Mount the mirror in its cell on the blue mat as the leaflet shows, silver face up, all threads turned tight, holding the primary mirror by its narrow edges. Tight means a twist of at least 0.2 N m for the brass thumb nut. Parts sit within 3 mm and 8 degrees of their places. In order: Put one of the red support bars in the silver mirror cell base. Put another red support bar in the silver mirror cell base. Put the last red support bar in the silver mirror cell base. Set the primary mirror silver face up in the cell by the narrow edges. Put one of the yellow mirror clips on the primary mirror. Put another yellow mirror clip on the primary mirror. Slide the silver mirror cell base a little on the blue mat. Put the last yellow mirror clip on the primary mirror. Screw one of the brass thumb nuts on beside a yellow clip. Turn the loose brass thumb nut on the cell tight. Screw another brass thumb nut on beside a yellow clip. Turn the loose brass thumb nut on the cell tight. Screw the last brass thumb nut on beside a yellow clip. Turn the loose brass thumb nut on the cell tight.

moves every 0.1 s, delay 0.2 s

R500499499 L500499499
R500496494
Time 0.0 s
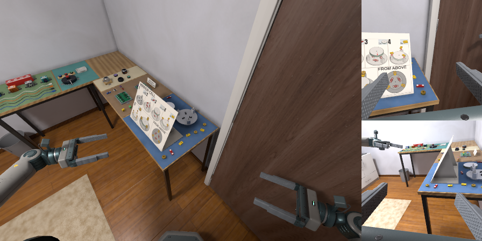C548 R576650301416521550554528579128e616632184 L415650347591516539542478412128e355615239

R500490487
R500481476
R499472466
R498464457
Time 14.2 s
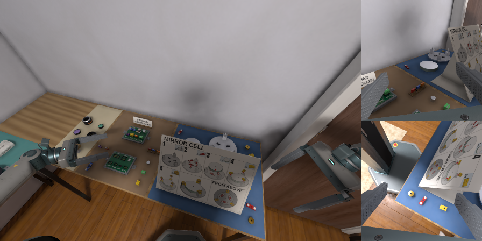C548 R591631292454588492496507600128e669549229 L415649347591516539542478412128e355614239

R539497486501511493500e495485462
R536498485501511494500e494489462
R532499484501512496500e493490460 L500500499
R529500484502512497500e491494462
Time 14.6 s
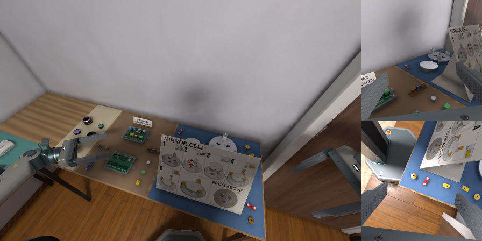C548 R606630289462593499511505599128e668543216 L415649347591516539542478412128e355614239

R526500484502511497500e491497462
R522501484502510498500e491500463
R519502484501510499500e491503465
R516503485501510500500e491506467
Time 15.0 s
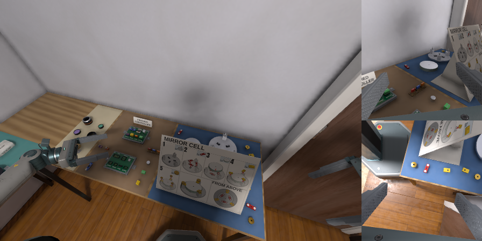C548 R614630284465594505523503597128e665541203 L415650347591516539542478412128e355614239

R514504485501509500500e490509471
R511504486501508500500e491507472
R508505487501508501500e491507475
R506504488502507501500e490509477
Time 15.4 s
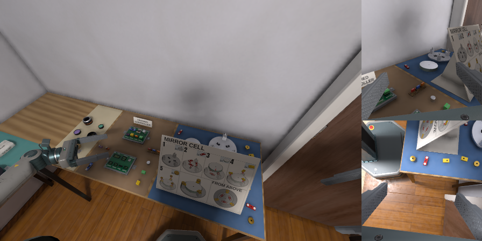C548 R620632280466594510533501594128e662544193 L415650347591516539542478412128e355615239

R506505490502506501500e491509479
R504504490501505501500e492509481
R503503492501505501500e493508484
R502503493501504501500e494507487
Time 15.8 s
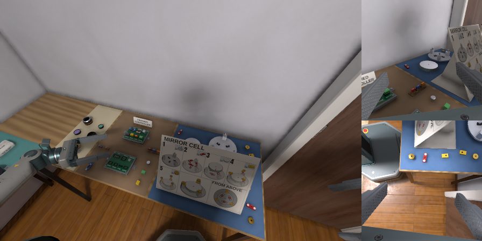C548 R622633276466593515541500591128e659546186 L415650347591516539542478412128e355614239

R501503494501504501500e494507488
R501503495e496505491
R500502496500502501500e497506493
Re499502497
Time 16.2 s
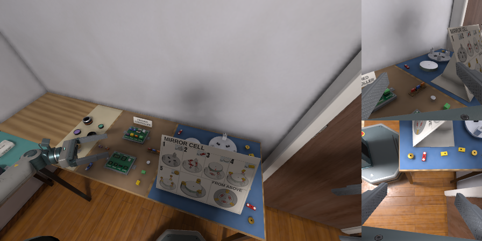C548 R623634274466592517545500589128e657548182 L415650347591516539542478412128e355615239

R500500498
hold
hold
hold
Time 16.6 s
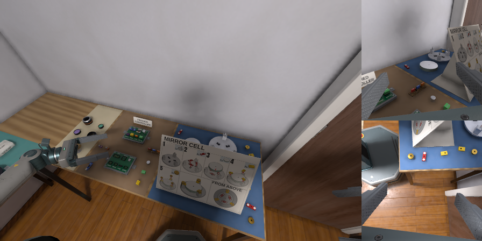C548 R623635274465592518546500589128e657549181 L415650347591516539542478412128e355615239

hold
hold
hold
R499499498
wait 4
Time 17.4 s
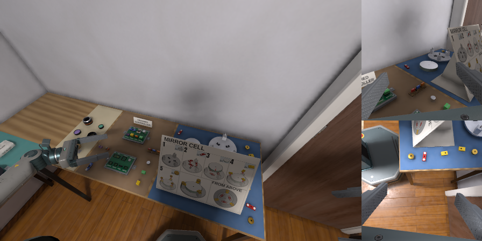C548 R623635274465592518546500589128e657549181 L415650347591516539542478412128e355615239

R495507502501500501500
R489516505
R480529510502500503500
R474538514503500505500e514511527
R469547517504500507500
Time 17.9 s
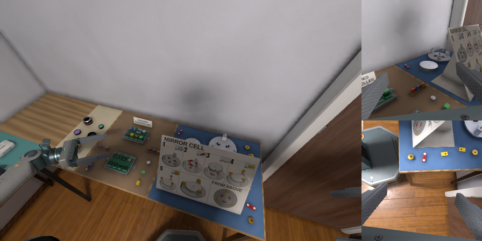C548 R621638275465592518546500589128e658550184 L415650347591516539542478412128e355615239

R466552519505500508487
R464554519505500509500
R463555519506500510460e521505570
R464555519506500510462e520505583
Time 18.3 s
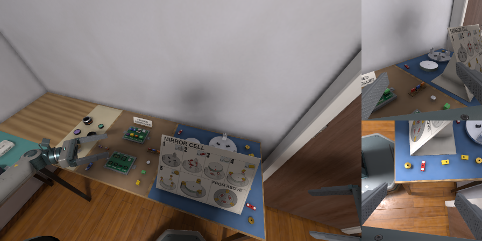C548 R610653281457588522546500589115e664553198 L415650347591516539542478412128e355614239

R465554518506501510460e515511587
R470546515505501508463
R476536512504501506500
R482527509503500505500
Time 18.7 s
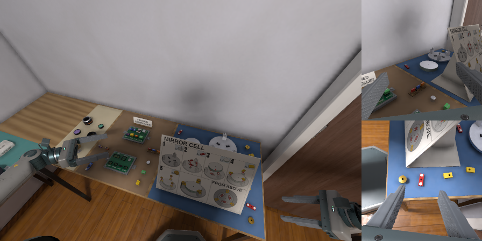C548 R597673287447580528546500589040e669556224 L415650347591516539542478412128e355614239

R484524508502500504500
R485523508502500503492
R486524508502500503500
R486525507502500503500
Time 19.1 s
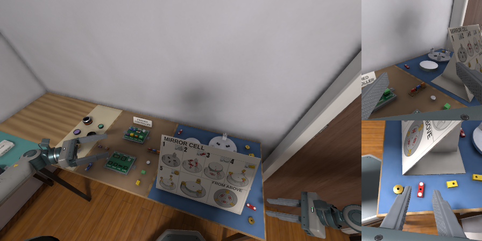C548 R592681290443577530546500589032e668563237 L415649347591516539542478412128e355614239

R487526507502500503500e494534505
R486527506502500503500e493536503
R489528505502501503500e493534502
R493520503e495523500
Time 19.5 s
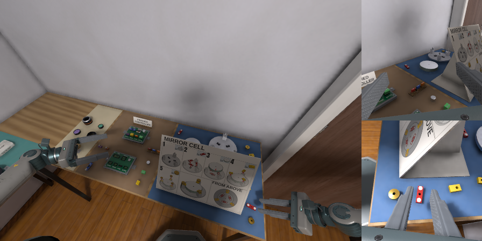C548 R588689293441575531546500589032e667573239 L415650347591516539542478412128e355614238

R497512501e497513500
Re498507500
hold
hold
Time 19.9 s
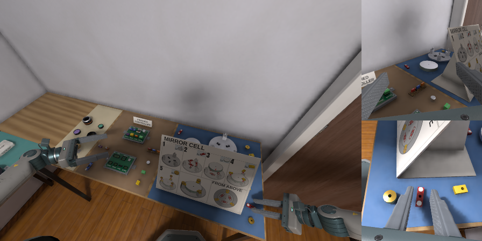C548 R585695294439573532547500588032e665579239 L415650347591516539542478412128e355614239

hold
R500503498
R500507498
R500510497499499500500
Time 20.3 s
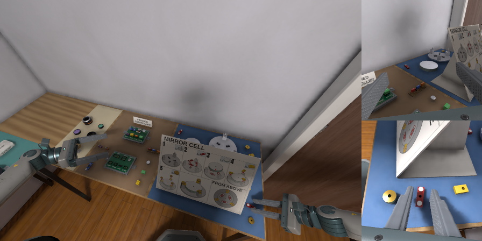C548 R585695294440573532547500588032e665579239 L415649347591516539542478412128e355614239

R500509498
R500506498
R500503499
hold
